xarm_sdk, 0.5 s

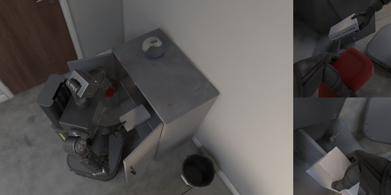R 235 165 572, 60 79 15, 8 12 -99, 61, tips 13 5 105, 17 79 105, 3 79 106, -11 78 102, -23 79 90. L 35 399 640, -22 3 -98, -96 16 22, 81, tips 14 14 101, 18 -96 100, 3 -92 104, -11 -91 102, -24 -89 85. Camera 484 -525 2223, -7 50 -86, 97 22 5
right.set_servo_cartesian([234.8, 164.7, 572.1, -81.6, 0.3, -37.0])
right.set_gripper_position(646)
right.move_thumb(12.5, 5.2, 104.8)
right.move_index(17.5, 79.0, 105.3)
right.move_middle(3.1, 79.0, 105.7)
right.move_ring(-10.5, 78.0, 102.2)
right.move_little(-22.7, 79.2, 90.1)
left.set_servo_cartesian([35.4, 399.4, 639.9, 167.4, -0.4, -99.1])
left.set_gripper_position(850)
left.move_thumb(14.4, 14.3, 101.1)
left.move_index(17.5, -95.6, 99.9)
left.move_middle(3.4, -91.6, 103.8)
left.move_ring(-11.2, -91.1, 101.7)
left.move_little(-23.7, -88.7, 85.2)

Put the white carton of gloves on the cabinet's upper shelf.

right.set_servo_cartesian([236.7, 165.7, 572.0, -81.0, 0.2, -36.9])
right.set_gripper_position(491)
right.move_thumb(10.1, 22.8, 103.7)
right.move_index(17.4, 64.8, 106.1)
right.move_middle(3.3, 71.9, 105.6)
right.move_ring(-10.1, 73.7, 102.4)
right.move_little(-22.0, 78.6, 90.4)
left.set_servo_cartesian([35.3, 399.3, 640.3, 167.4, -0.3, -99.1])
left.move_thumb(8.9, -1.4, 104.1)
left.move_index(17.9, -86.7, 103.8)
left.move_middle(3.6, -87.5, 104.2)
left.move_ring(-10.9, -83.5, 103.5)
left.move_little(-23.0, -84.6, 87.3)
